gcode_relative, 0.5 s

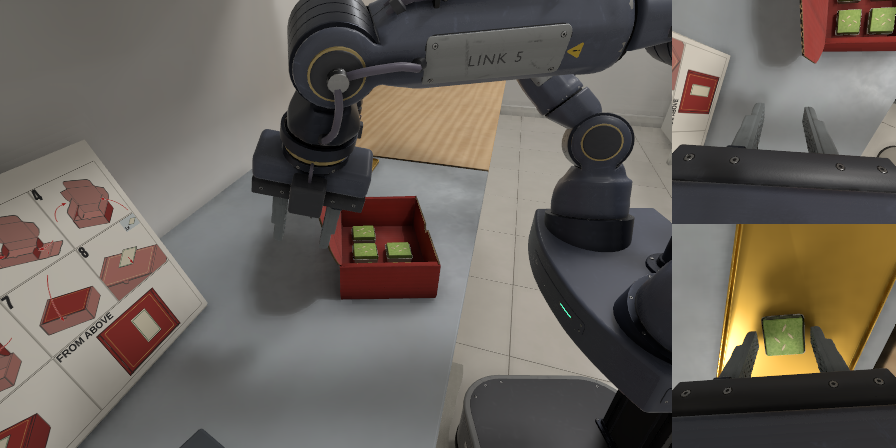R 583 -405 26, 17 0 -99, 0 -100 0, 57. L 606 205 203, 19 -30 -94, -98 2 -21, 42. Base. Camera 550 616 468, 4 -85 -53, -100 -3 -2

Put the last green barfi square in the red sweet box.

T1 G91 G1 X-0.1 Y-0.7 Z0.5 A0.1 B-0.1 C0.0 S48.6
